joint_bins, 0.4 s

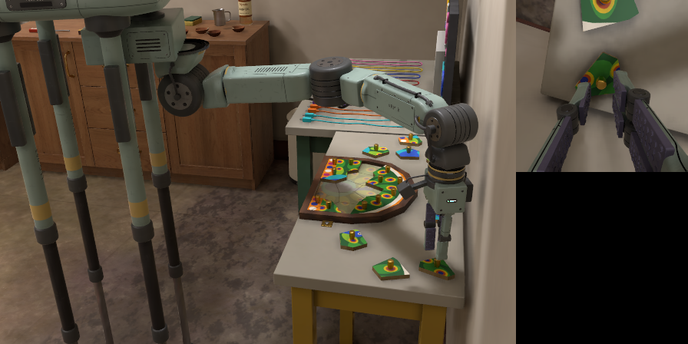R joints 12 96 92 55 -96 -92 -70, 742 -427 56, 0 0 -100, -5 100 0, 24. Torso joints 612. Base. Camera 447 -1404 707, -4 90 -44, 100 2 -5

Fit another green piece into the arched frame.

128 124 129 129 131 131 127 50 128 128 128 128
